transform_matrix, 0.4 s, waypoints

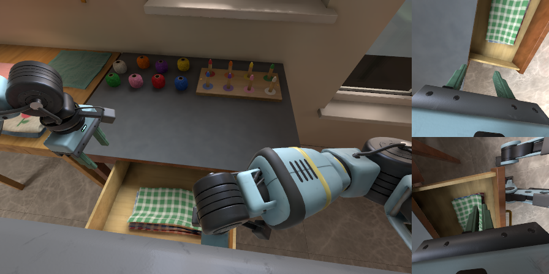R 282 1 768, 1 2 -100, -100 -4 -1, 8. L 408 318 843, -1 -1 -100, -100 0 1, 60. Base. Head 7 54. Camera 202 9 1252, 58 7 -81, 12 -99 0
right matrix: 0.042 -0.999 0.008 0.282 -0.999 -0.042 0.018 0.001 -0.018 -0.008 -1.000 0.768; gripper: 0.008
left matrix: -0.001 -1.000 -0.010 0.408 -1.000 0.001 -0.006 0.318 0.006 0.010 -1.000 0.843; gripper: 0.060
base: 0.000 0.000 0.000
head: 0.120 0.950

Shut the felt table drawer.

right matrix: 0.160 -0.987 0.027 0.250 -0.987 -0.160 0.023 0.001 -0.018 -0.030 -0.999 0.766; gripper: 0.009
left matrix: -0.001 -1.000 -0.008 0.408 -1.000 0.001 -0.005 0.318 0.005 0.008 -1.000 0.843
